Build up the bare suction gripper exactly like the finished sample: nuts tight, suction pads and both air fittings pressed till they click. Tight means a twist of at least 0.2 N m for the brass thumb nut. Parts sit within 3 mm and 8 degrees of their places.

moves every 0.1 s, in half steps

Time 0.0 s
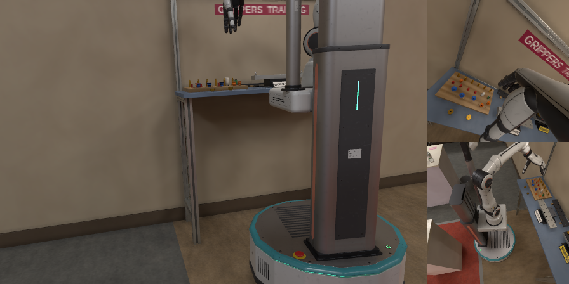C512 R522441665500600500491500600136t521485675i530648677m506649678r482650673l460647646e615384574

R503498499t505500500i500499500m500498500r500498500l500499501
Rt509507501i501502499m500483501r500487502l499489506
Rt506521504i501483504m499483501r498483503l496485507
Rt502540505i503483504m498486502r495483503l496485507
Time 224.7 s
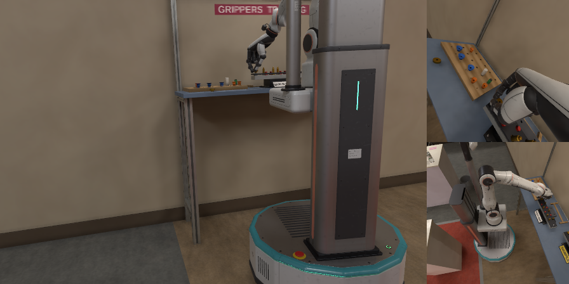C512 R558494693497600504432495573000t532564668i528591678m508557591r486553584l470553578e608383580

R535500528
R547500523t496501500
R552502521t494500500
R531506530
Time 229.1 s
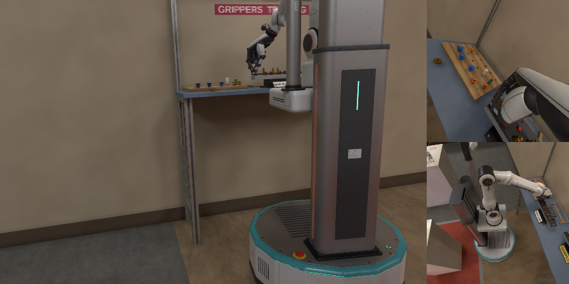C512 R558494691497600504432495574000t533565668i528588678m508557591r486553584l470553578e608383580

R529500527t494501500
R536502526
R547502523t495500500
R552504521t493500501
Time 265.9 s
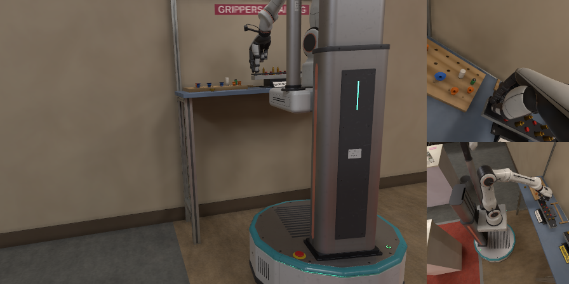C512 R558493696499600502486498599000t521559677i534574678m509573678r486558588l469556580e608383579

R501500498499536497500r500500497l501500498
R502498501499538497500t501506498i499498499m500497498r499500500l501500500
R502498501501540498500t500503499i500499500m500498499r500500499l501500499
R502498501501538498500
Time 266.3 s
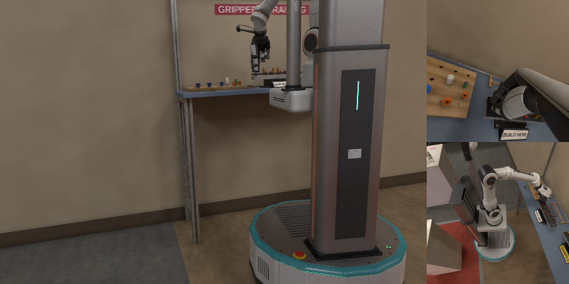C512 R558493696500600502514498599000t521559676i533574678m509572678r486558587l470556579e607383581

R503500499501538498500t500503499i500499500l500501499
R503500499498528499500
R503500499498514499500
Rl501500500
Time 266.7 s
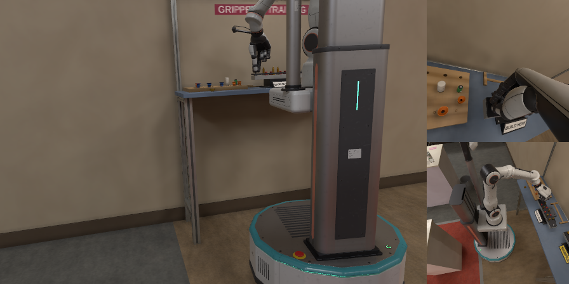C512 R558493696500600502530498595000t521559676i533574678m509573678r486558586l469557578e605384584

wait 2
Rt500501500i500501500m500501500
Rt500492500i501510501m500509500r500500503l500500502
Rt500484500i502516500m500513499l500500504
Rt500482500i500517500m500519500
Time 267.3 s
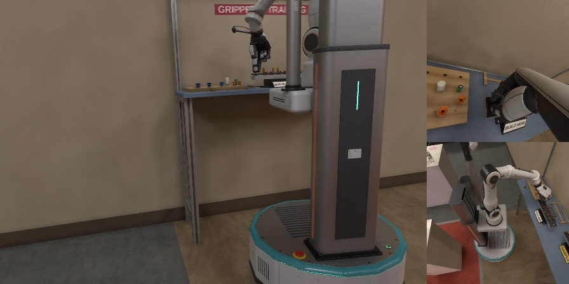C512 R558493696501600502530498595007t521552676i534582678m509580677r486558588l469557580e605384584

Rr500500503
Rm500508501r500500503l500500502
Rl500499502
Rr500499502
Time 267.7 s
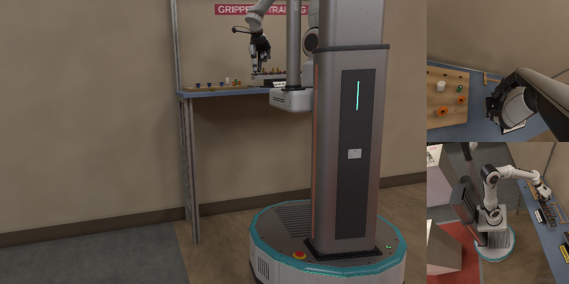C512 R558493696501600502530498595032t522540676i534593678m509593678r486558592l469556583e605384584

R501492498r500499502l501499501
R501486498l501499501
R500478500
R500472500
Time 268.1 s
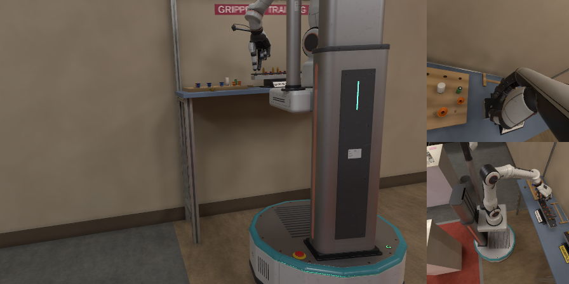C512 R558490696501600502530498595032t522540676i534593678m509593678r486557594l470555585e605384583

R503476499
R503488499
hold
hold
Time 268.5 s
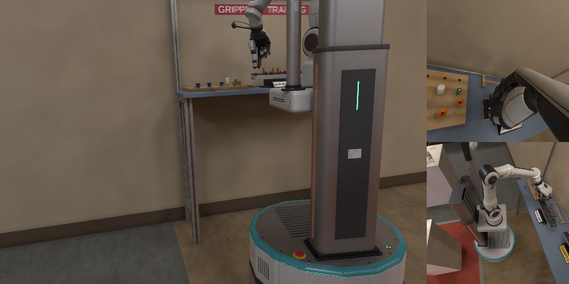C512 R558488696501600502530498595032t522540676i534593678m509593678r486557594l470555585e606383582

R501498498500498500500i500499500m500499500
R501498498500492500500t500502500
R503500499500486500500t500506499i500497499m500497499r500500497l500501498
R503500499500476500500t500501500i500499500m500499500r499500500l501500500
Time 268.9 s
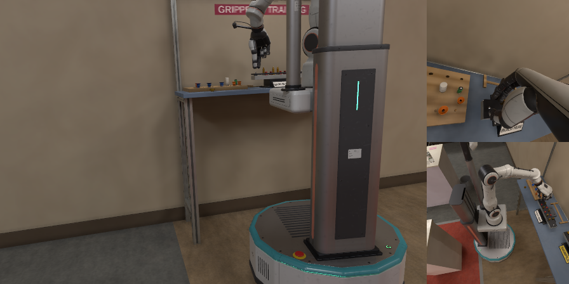C512 R558488696501600501523498597027t522543676i534591678m509592678r486557592l470556584e607383582

R501500498502468501500r500500501
R503498499502470501500i500501501l500500501
R503498499502476501500i500501500
R503498499500478500500
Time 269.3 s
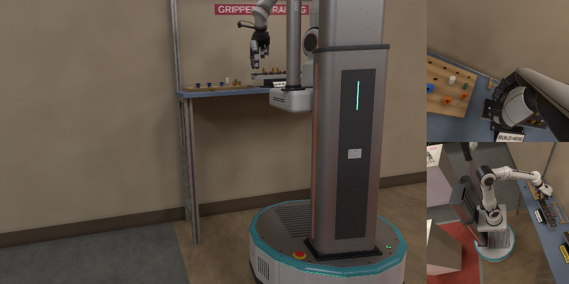C512 R558488696501600502502498600029t521541676i534592678m509592678r486557594l469556585e609383578

R501500498499478502500
R503500499501480503500
R503500499502480501500
R503498499500480500500
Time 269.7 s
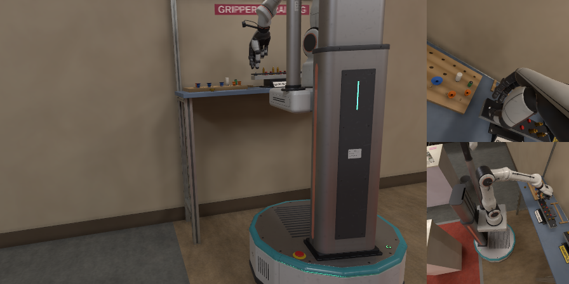C512 R558488696501600502485498599029t521541676i534592678m509592678r486557594l469556585e609383577

R501498498499480502500
R503498499501480503500
R503500499502480501500
R502500501500480500500
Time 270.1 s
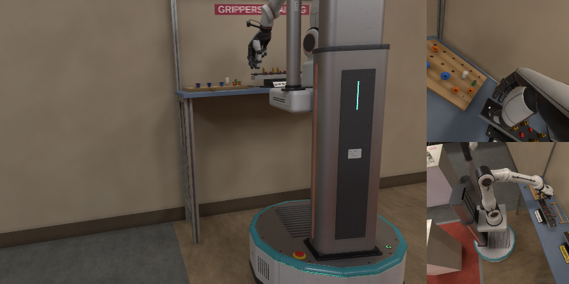C512 R558488696500600502470498595029t521541676i534592678m509592678r486557594l469556585e610383576

R500500500499480502500
R500498500499480502500
R503500499500480500500
R503500499500478500500
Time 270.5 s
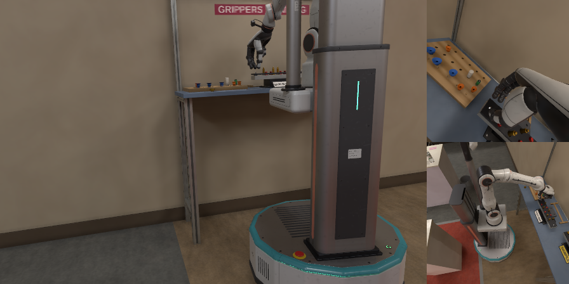C512 R558489696500600502456498590029t521541676i534592678m509592678r486557594l469556585e609383578

R503500499500478500500
R501500498499480502500
R501500498499480502500
R501500498502480501500
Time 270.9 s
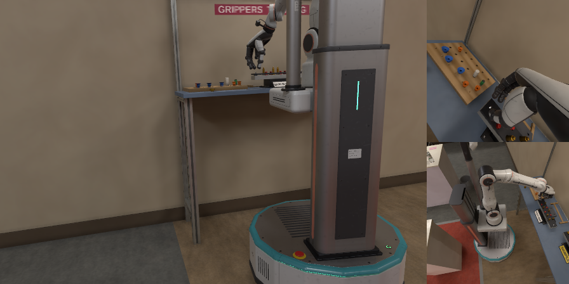C512 R558489696499600502442498581029t521541676i534592678m509592678r486557594l469556585e608383580

R503500499500478500500
R503502499499472502500
R503504499499468502500
R503514499500478500500
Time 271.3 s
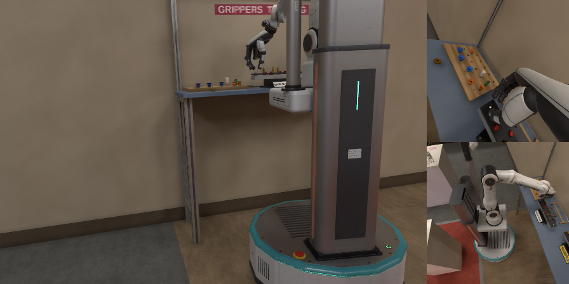C512 R558490696499600502426498568029t521541676i534592678m509592678r486557594l469556585e608383583

R501524498500490500500
R501520498
hold
R503500499
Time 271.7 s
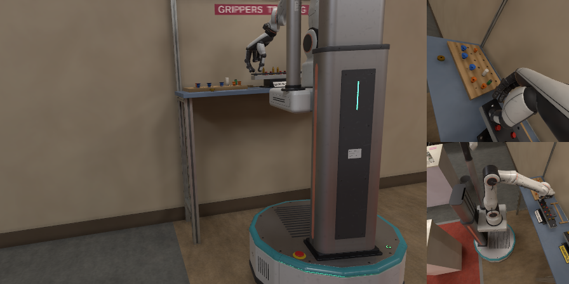C512 R558493696499600502425498566029t521541676i534592678m509592678r486557594l469556585e607384586

hold
Rt500502500i500497500m500497500
R501500498t500504500i500495500m500495500
R500502500497500501500t500504500m500495500
Rt500504500i500495500m500495500
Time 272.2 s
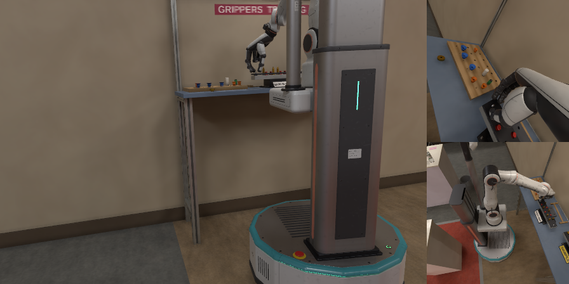C512 R558493696499600501425498566022t522544676i534588678m509587678r486557594l469556585e607384587

Rt500504500i500495500m500495500
Ri500495500m500495500
R501498498502504501500t500504500i500495500m500495500
R501498498502516501500t499504500i500495500m500495500
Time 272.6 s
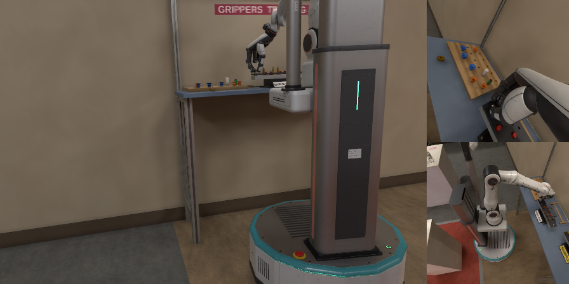C512 R558494696499600501426498567012t522549676i534582678m509582678r486557594l469556585e607384587

R501500498500530500500i500495500m500494500
R503500499500538500500t500504500i500494500m500494500
R503498499501538498500t500504500i500494500m500495500
R501498498501534498500t500504500
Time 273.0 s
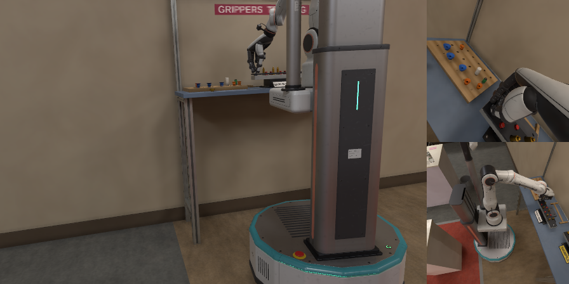C512 R558494696499600501445499583000t521553676i534576678m509574678r486557594l469556585e608383582

R500498500501530498500t500504500
R500498500501530498500t500504500
R501498498500530500500t500501500
R501498498500530500500t501505498i499496499m499496498r500500498l501500499
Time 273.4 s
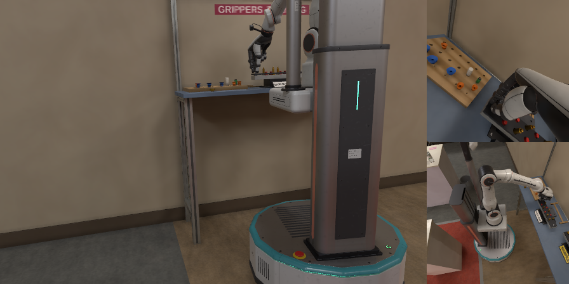C512 R558494696499600501466499594000t521556677i534573678m509573678r486557594l469556585e608383580

R501498498501530498500t501505498r500500497l501500498
R501498498501530498500t501506498i499496499m500496498r500501497l501500497
R503500499501534498500t500503499i500498499m500498499r500501496l500500497
R503500499499536497500i500500499m500500499r500501496l500501497
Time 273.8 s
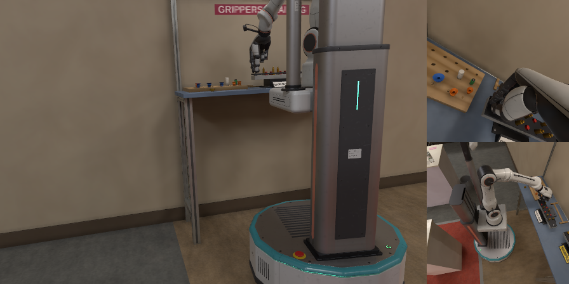C512 R558494696499600501489499599000t521557676i533571678m509571677r486558591l470556582e608383579

R502498501499538497500i500499500m500498500l500501497
R502498501501538498500r499501497
R501498498501538498500
R501500498499538497500i499498499l500500499
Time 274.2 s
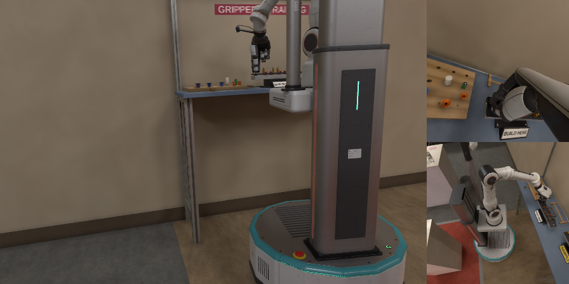C512 R558493696499600502518498598000t521557676i534571678m509571678r486558587l470557579e606383582

R503500499499528497500i499500499m500500499
R503500499
Ri500498499m500498499
hold
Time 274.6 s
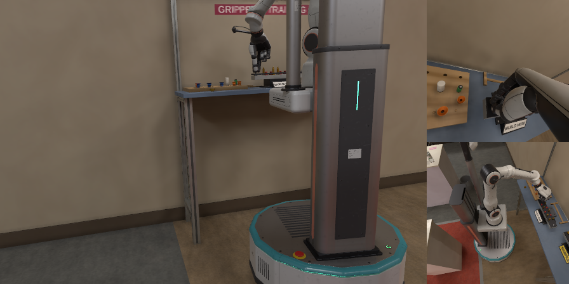C512 R558493696501600502530498595000t521557676i534572678m509572678r486559586l469557578e605384584

hold
Rt500501500i500501501m499501500r500500501l501500500
Rt500493500i501510501m500510500r500500503l501500502
Rt500485500i501518501m501518500l501499506
Rt500483501i500518501m500520501r500500503
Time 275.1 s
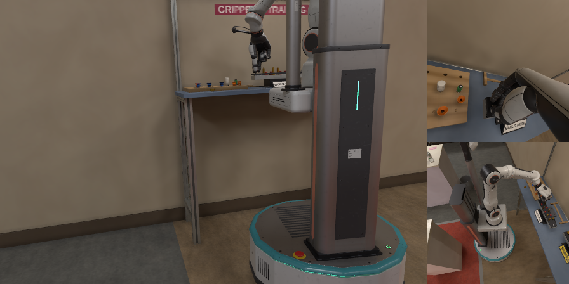C512 R558493696501600501530498595015t521548676i535584679m510584678r486558589l470556582e605384584

Ri499514499m500513500r500500503l500499504
Rt500495500i499506499r500500503
hold
Rr500499502
Rl501500500
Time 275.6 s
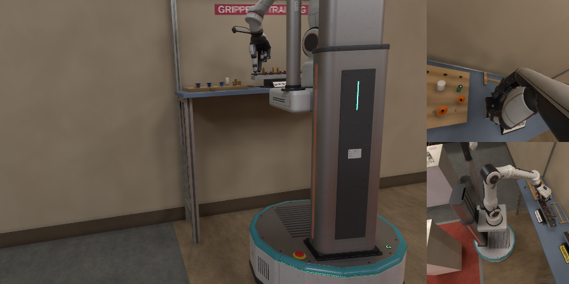C512 R558493696501600501530498595032t521540676i534593678m509593678r486558593l469556585e605384584

hold
R501494498
R501486498
R500476500
R502470501
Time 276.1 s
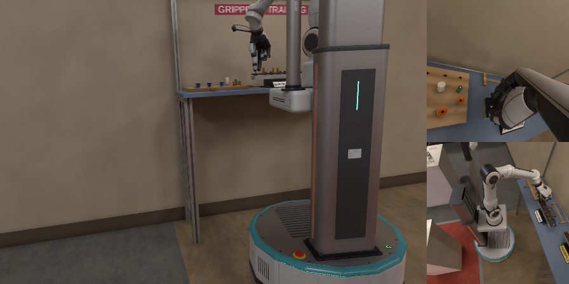C512 R558491696501600502530498595032t521540676i534593678m509593678r486557593l470556585e605384583

R503476499
hold
hold
Rt502501500i499500500m499500500r500497500l501498499
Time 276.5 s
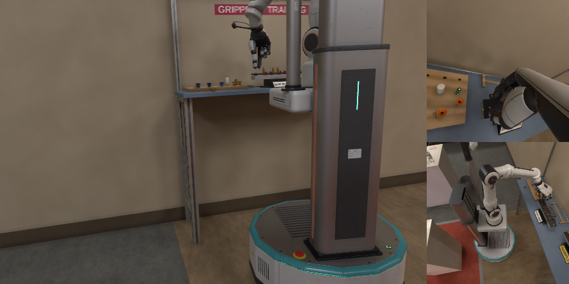C512 R558488696501600501530498595032t521540676i534593678m509593678r486557593l470556585e606383582

Rt509500501i496501500m497486495r500498494l500499494
Rt509500501m497485494r500498493
Rm499485493r500499493l500499494
Rm500486492r500498495
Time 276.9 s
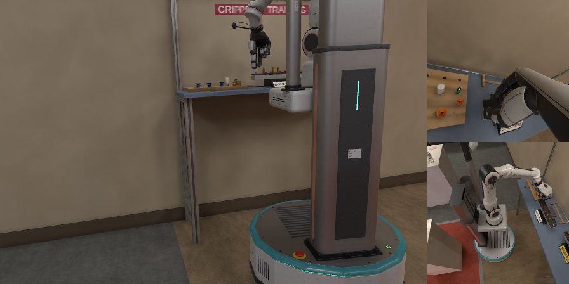C512 R558488696501600501530498595024t530540677i530594678m507577671r486554586l469554578e606383582

Rm501486492
Rm500487491l501500500
Rm500488490
Rm500488490
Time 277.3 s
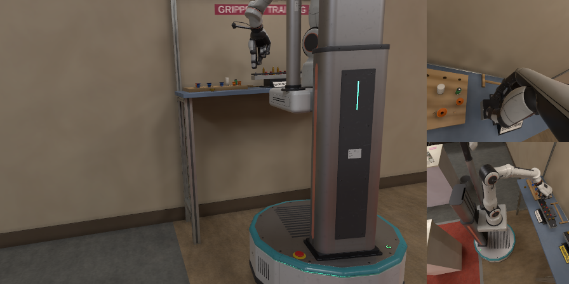C512 R558488696501600501530498595016t530540677i530594678m507560659r486553584l470554577e606383582

Rm500489490
Rm500489489
Rm501490489
Rm501491488
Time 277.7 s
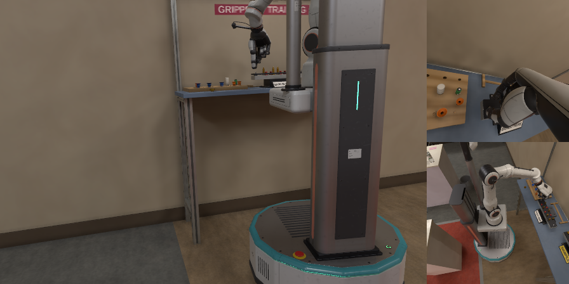C512 R558488696501600501530498595008t530540677i530594678m507546645r486553584l470554577e606383582

Ri500498501m501500496
Ri500498500m500494489
Ri500498500m500493488
Rm500493488
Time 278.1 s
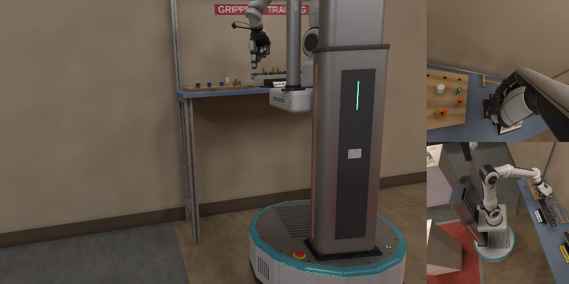C512 R558488696501600501530498595004t530540677i530591678m508538631r486553584l470554577e606383582

Rm500497492
Rm500500494
Rm500500495
Rm500501495
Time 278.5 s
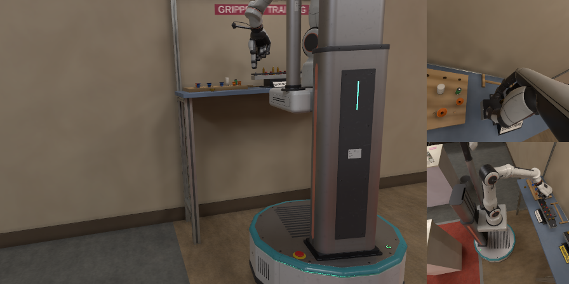C512 R558488696501600501530498595003t530540677i530592678m508538623r486553584l470554577e606383582

Rm500501495
Rm500501495
Rm500501495
Rm500501495
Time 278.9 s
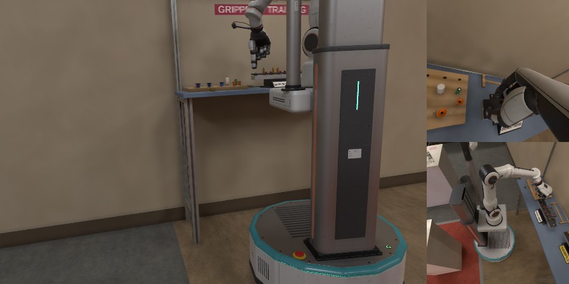C512 R558488696501600501530498595004t530540677i530592678m508539617r486553584l470554577e606383582

Rm500502496
Rm500502496
R503500499499490502500m500502496
R503504499502476501500m500502496
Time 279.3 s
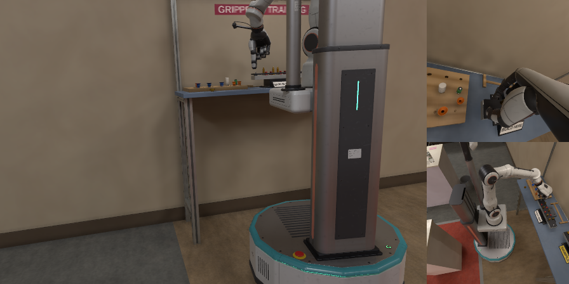C512 R558488696500600501524499597005t530540677i530592678m508541611r486553584l470554577e606383582

R504504500502468501500m500502496
R504506500501466503500m500502496
R504506500501464503500m500502496
R504506500502464501500m500502496
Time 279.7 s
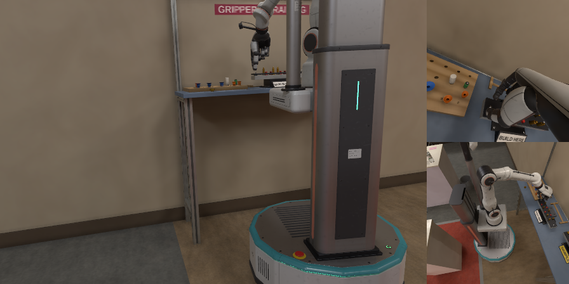C512 R559490696500600502498498600007t530540677i530592678m508544606r486553584l470554577e608383579

R504504500502464501500m500502496
R504506500501464503500m500503496
R506504501503468504500m500503496
R505504503504470502500m500503496
